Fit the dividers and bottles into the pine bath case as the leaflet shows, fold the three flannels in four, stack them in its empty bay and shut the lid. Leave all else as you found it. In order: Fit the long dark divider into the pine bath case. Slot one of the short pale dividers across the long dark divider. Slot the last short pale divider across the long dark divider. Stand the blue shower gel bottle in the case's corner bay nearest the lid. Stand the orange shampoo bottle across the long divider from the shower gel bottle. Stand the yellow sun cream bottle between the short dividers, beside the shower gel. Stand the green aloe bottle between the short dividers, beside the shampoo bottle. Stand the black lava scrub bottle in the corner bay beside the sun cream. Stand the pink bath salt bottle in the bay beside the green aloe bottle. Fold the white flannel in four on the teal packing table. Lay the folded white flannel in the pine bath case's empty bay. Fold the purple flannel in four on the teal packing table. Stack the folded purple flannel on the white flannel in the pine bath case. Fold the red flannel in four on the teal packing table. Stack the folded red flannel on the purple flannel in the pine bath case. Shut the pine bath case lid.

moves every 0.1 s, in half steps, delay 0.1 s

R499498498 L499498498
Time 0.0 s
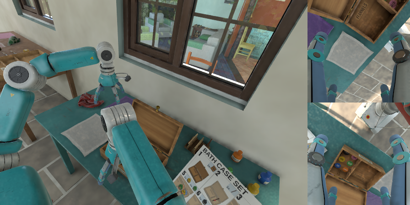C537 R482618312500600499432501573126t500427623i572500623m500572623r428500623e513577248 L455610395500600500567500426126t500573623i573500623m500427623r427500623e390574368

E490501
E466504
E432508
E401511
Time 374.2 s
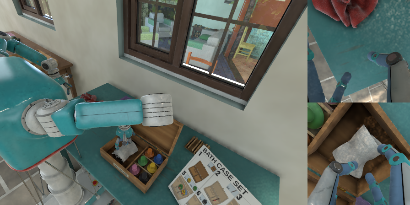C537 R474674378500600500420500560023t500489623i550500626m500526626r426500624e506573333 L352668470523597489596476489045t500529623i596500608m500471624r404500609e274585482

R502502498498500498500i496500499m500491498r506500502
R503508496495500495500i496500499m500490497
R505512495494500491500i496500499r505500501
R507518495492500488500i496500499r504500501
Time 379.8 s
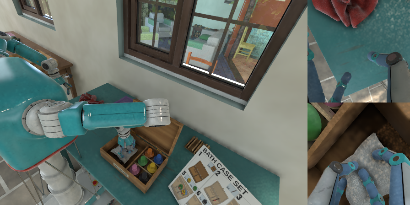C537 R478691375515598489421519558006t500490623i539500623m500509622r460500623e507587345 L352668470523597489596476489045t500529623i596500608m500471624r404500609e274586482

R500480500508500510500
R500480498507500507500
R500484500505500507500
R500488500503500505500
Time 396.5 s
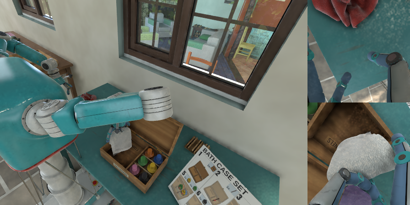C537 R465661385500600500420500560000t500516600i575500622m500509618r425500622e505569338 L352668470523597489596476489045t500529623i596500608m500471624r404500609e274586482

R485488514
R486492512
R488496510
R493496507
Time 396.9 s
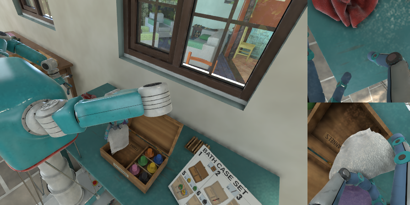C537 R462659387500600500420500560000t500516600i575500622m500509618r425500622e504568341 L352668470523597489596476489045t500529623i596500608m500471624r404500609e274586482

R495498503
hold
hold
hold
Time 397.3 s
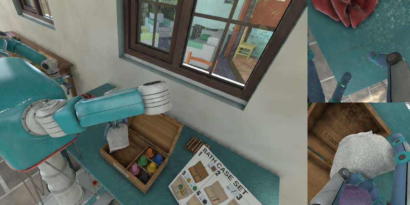C537 R461659388500600500420500560000t500516600i575500622m500509618r425500622e504568343 L352668470523597489596476489045t500529623i596500608m500471624r404500609e274586482

hold
hold
hold
hold
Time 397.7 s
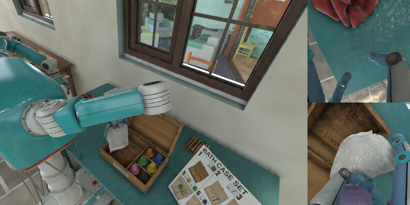C537 R461659388500600500420500560000t500516600i575500622m500509618r425500622e504568343 L352668470523597489596476489045t500529623i596500608m500471624r404500609e274586482

hold
hold
hold
R498496500
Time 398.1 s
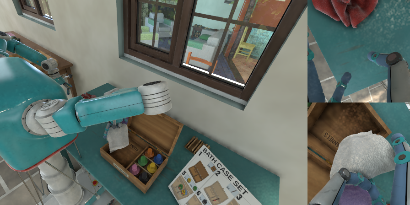C537 R461659388500600500420500560000t500516600i575500622m500509618r425500622e504568343 L352668470523597489596476489045t500529623i596500608m500471624r404500609e274586482

R496494501
R493494505
R490494508
R488492512
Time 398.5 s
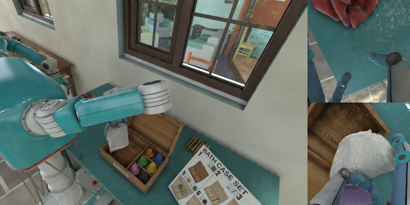C537 R460658389500600500420500560000t500516600i575500622m500509618r425500622e504568344 L352668470523597489596476489045t500529623i596500608m500471624r404500609e274586482

R484490511500498500500
R486490510
R488492508
R493494507
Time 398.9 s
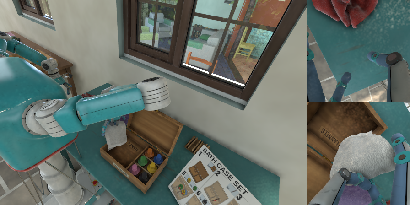C537 R457657391500600500419500559000t500516600i575500622m500509618r425500622e503567348 L352668470523597489596476489045t500529623i596500608m500471624r404500609e274586482

R495496503
hold
hold
hold
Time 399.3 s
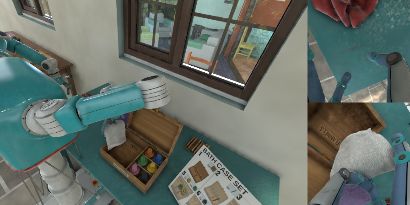C537 R456656392500600500419500559000t500516600i575500622m500509618r425500622e503567350 L352668470523597489596476489045t500529623i596500608m500471624r404500609e274586482

hold
R501498496
R505500495
R507502493e501496492
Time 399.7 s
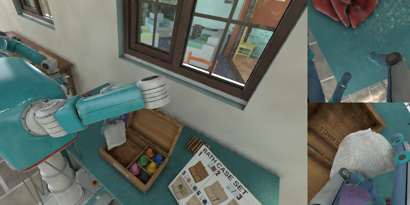C537 R457656392500600500419500559000t500516600i575500622m500509618r425500622e503567349 L352668470523597489596476489045t500529623i596500608m500471624r404500609e274586482

R510504490
R512506488
R514508488
R515508486500502500500
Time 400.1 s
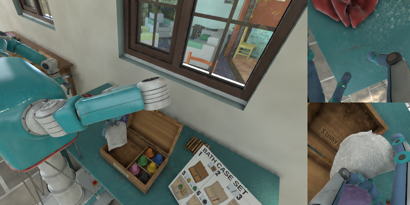C537 R459658390500600500419500559000t500516600i575500622m500509618r425500622e504567347 L352668470523597489596476489045t500529623i596500608m500471624r404500609e274586482

R515508486
R514508488
R514508488
R515510486
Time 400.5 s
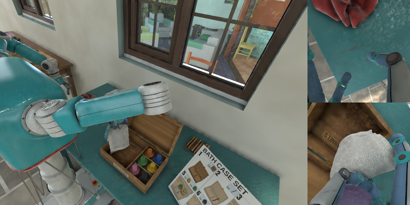C537 R462660388500600500420500560000t500516600i575500622m500509618r425500622e504569343 L352668470523597489596476489045t500529623i596500608m500471624r404500609e274586482

R514510488
R514510488
R512512490
R512514490
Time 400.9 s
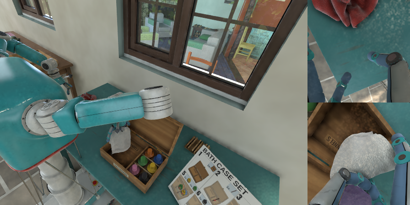C537 R465663386500600500420500560000t500516600i575500622m500509618r425500622e505570339 L352668470523597489596476489045t500529623i596500608m500471624r404500609e274586482

R512514492
R510512492
R507510493
R505508495
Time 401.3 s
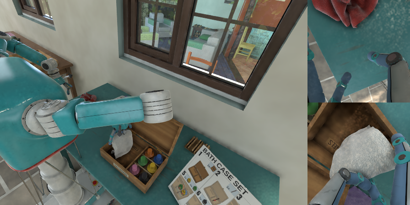C537 R468666384500600500420500560000t500516600i575500622m500509618r425500622e506572337 L352668470523597489596476489045t500529623i596500608m500471624r404500609e274586482

R503504496
R503502496
hold
hold
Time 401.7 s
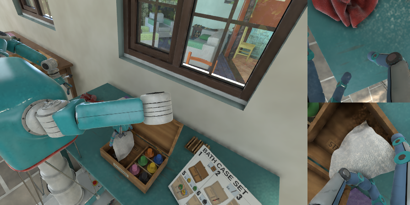C537 R469668383500600500420500560000t500516600i575500622m500509618r425500622e506573336 L352668470523597489596476489045t500529623i596500608m500471624r404500609e274586482

R498496500
hold
hold
hold
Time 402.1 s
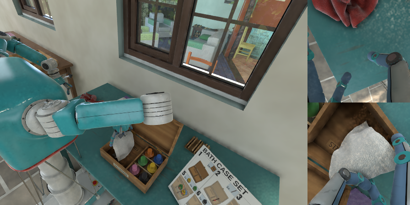C537 R469668383500600500420500560000t500516600i575500622m500509618r425500622e506573336 L352668470523597489596476489045t500529623i596500608m500471624r404500609e274586482

hold
hold
R498494500
R498490502
R497482506
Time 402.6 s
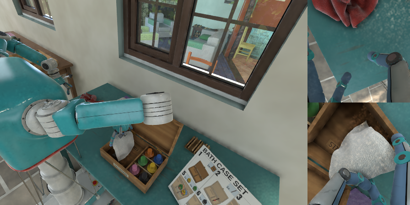C537 R469668383500600500420500560000t500516600i575500622m500509618r425500622e506573336 L352668470523597489596476489045t500529623i596500608m500471624r404500609e274586482

R495476507
R492466511
R490460512
R489456516e492472509
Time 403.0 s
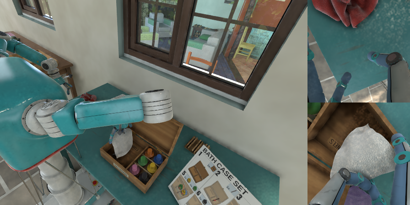C537 R468663385500600500420500560000t500516600i575500622m500509618r425500622e505570337 L352668470523597489596476489045t500529623i596500608m500471624r404500609e274586482

R487454518
R485454517
R483454517
R480456519
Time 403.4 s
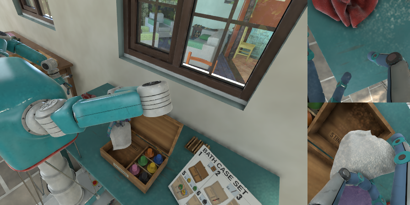C537 R465654389500600500420500560000t500516600i575500622m500509618r425500622e504565338 L352668470523597489596476489045t500529623i596500608m500471624r404500609e274586482

R480456521
R478460522
R475466524
R471476525
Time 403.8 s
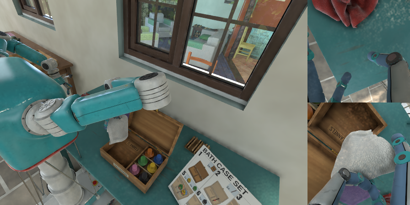C537 R461645393500600500420500560000t500516600i575500622m500509618r425500622e502560342 L352668470523597489596476489045t500529623i596500608m500471624r404500609e274586482

R465486526e485486548
R460492527e484488552
R460496529e484494554
R460502527e486498552
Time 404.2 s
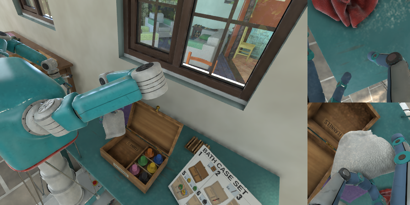C537 R454642399500600500420500560000t500516600i575500622m500509618r425500622e499557351 L352668470523597489596476489045t500529623i596500608m500471624r404500609e274586482

R463506524e484502552
R471518515e490510543
R480532507e493518535
R487540502
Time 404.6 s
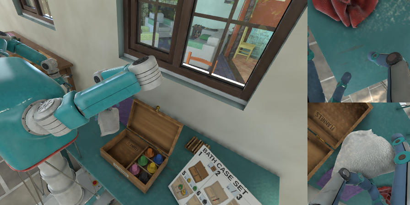C537 R446644404500600500420500560000t500516600i575500622m500509618r425500622e496558362 L352668470523597489596476489045t500529623i596500608m500471624r404500609e274586482

R490538498
R492532499
R494526497
R496516499
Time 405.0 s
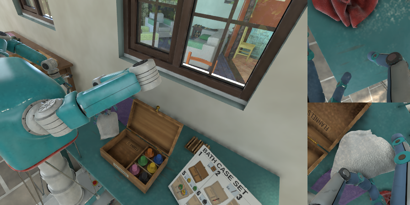C537 R444653404500600500420500560000t500516600i575500622m500509618r425500622e495563368 L352668470523597489596476489045t500529623i596500608m500471624r404500609e274586482

R496508499
R498502500
hold
hold
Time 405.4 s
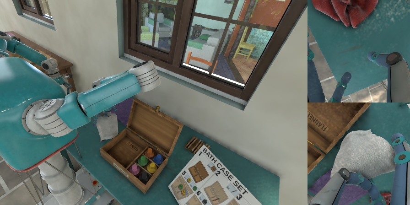C537 R443655404500600500420500560000t500516600i575500622m500509618r425500622e495565369 L352668470523597489596476489045t500529623i596500608m500471624r404500609e274586482

hold
hold
hold
hold
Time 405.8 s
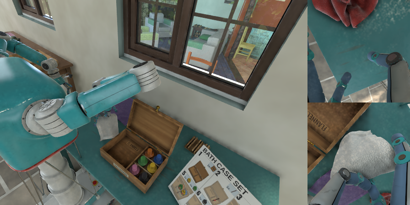C537 R444655404500600500420500560000t500516600i575500622m500509618r425500622e495565369 L352668470523597489596476489045t500529623i596500608m500471624r404500609e274586482

hold
hold
R501500496
R503500494
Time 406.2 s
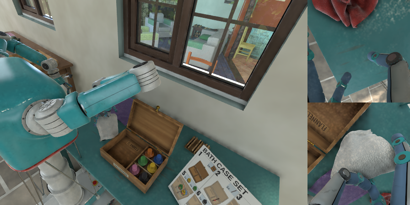C537 R444655404500600500420500560000t500516600i575500622m500509618r425500622e495565369 L352668470523597489596476489045t500529623i596500608m500471624r404500609e274586482

R506502491
R510504488
R515508485
R518508481
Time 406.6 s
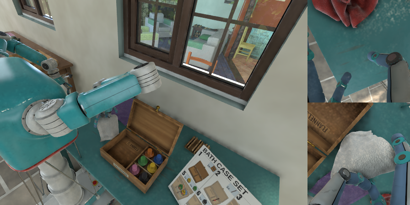C537 R445656403500600500420500560000t500516600i575500622m500509618r425500622e496565368 L352668470523597489596476489045t500529623i596500608m500471624r404500609e274586482

R520510479
R522510478
R522512478
R522512478500498500500
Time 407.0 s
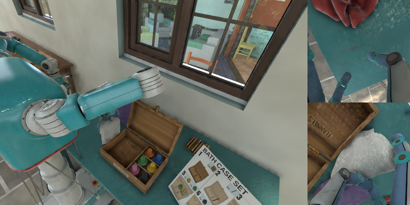C537 R449659399500600500420500560000t500516600i575500622m500509618r425500622e499567362 L352668470523597489596476489045t500529623i596500608m500471624r404500609e274586482

R522512478
R522512478e509502473
R522512480
R524510480
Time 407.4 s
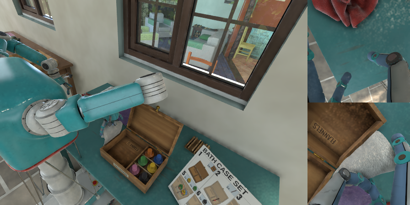C537 R454662394500600500419500559000t500516600i575500622m500509618r425500622e502568356 L352668470523597489596476489045t500529623i596500608m500471624r404500609e274586482

R524512480
R524512478
R522512480
R522512480
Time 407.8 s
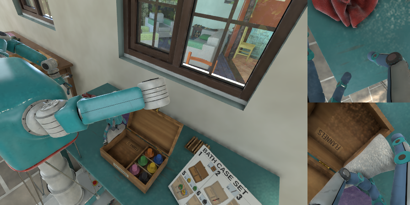C537 R460665390500600500419500559000t500516600i575500622m500509618r425500622e504570350 L352668470523597489596476489045t500529623i596500608m500471624r404500609e274586482

R524512480
R526510480
R526510480
R524510480
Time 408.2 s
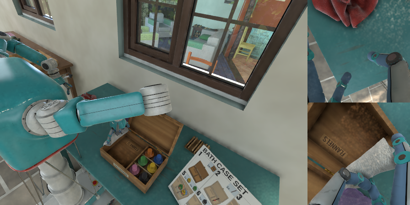C537 R465668386500600500419500559000t500516600i575500622m500509618r425500622e505571343 L352668470523597489596476489045t500529623i596500608m500471624r404500609e274586482

R524510480
R522508482
R519506485
R514504488
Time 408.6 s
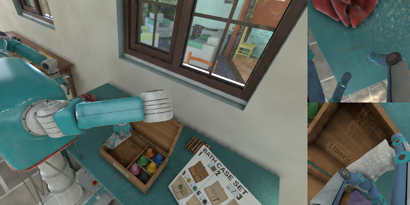C537 R470671382500600500419500559000t500516600i575500622m500509618r425500622e506572337 L352668470523597489596476489045t500529623i596500608m500471624r404500609e274586482

R510502492
R505500495
Re500496502
hold
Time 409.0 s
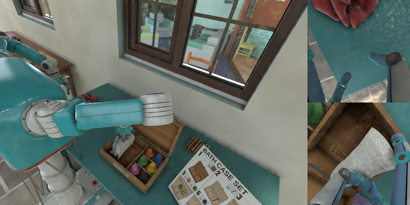C537 R472672380500600500419500559000t500516600i575500622m500509618r425500622e506573334 L352668470523597489596476489045t500529623i596500608m500471624r404500609e274586482

hold
hold
hold
hold
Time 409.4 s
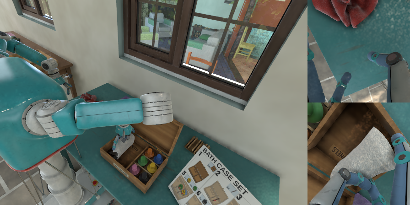C537 R473672380500600500419500559000t500516600i575500622m500509618r425500622e506572335 L352668470523597489596476489045t500529623i596500608m500471624r404500609e274586482

hold
hold
hold
hold
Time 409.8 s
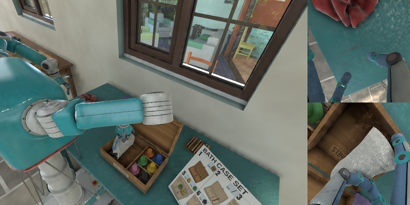C537 R472672380500600500419500559000t500516600i575500622m500509618r425500622e506572335 L352668470523597489596476489045t500529623i596500608m500471624r404500609e274586482

hold
hold
hold
hold
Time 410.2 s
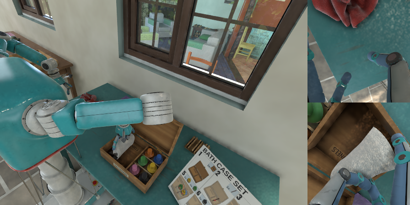C537 R472672380500600500419500559000t500516600i575500622m500509618r425500622e506572335 L352668470523597489596476489045t500529623i596500608m500471624r404500609e274586482

hold
R498500500
R498500502
R495500503
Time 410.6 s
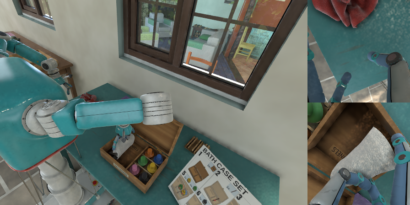C537 R472672380500600500419500559000t500516600i575500622m500509618r425500622e506572335 L352668470523597489596476489045t500529623i596500608m500471624r404500609e274586482

R493502503
R491502502500502500500
R491502504
R491504504
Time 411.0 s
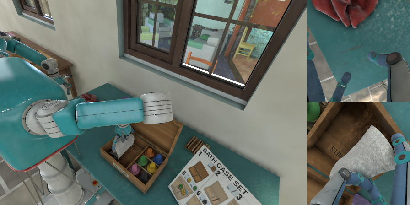C537 R471673381500600500420500559000t500516600i575500622m500509618r425500622e506573337 L352668470523597489596476489045t500529623i596500608m500471624r404500609e274586482

R493506505
R493506503
R496508501
R498508498
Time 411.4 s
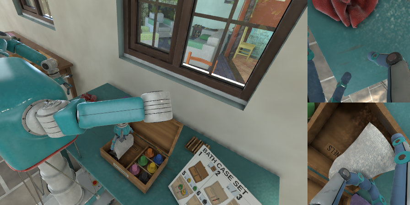C537 R470674382500600500420500560000t500516600i575500622m500509618r425500622e506575340 L352668470523597489596476489045t500529623i596500608m500471624r404500609e274586482

R501508496
R503508496
R505508495
R505508493
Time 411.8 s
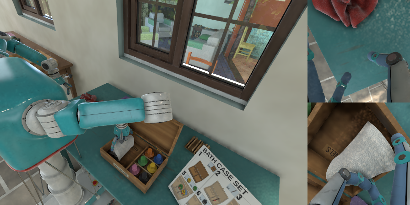C537 R470677382500600500420500560000t500516600i575500622m500508618r425500622e506576340 L352668470523597489596476489045t500529623i596500608m500471624r404500609e274586482

R507506493
R507504493
R507504493
R507504493
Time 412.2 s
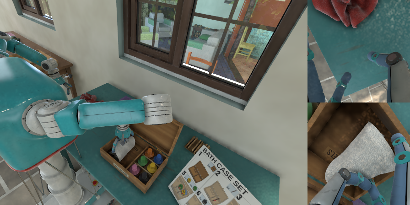C537 R471679381500600500420500560000t500516600i575500622m500508618r425500622e507577339 L352668470523597489596476489045t500529623i596500608m500471624r404500609e274586482

R507504495
R505504495
R505504493
R507506493
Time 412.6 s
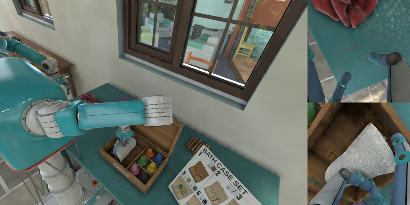C537 R473680380500600500420500560000t500516600i575500622m500508618r425500622e507578338 L352668470523597489596476489045t500529623i596500608m500471624r404500609e274586482

R507506493
R507504493
R507504495
R505504495
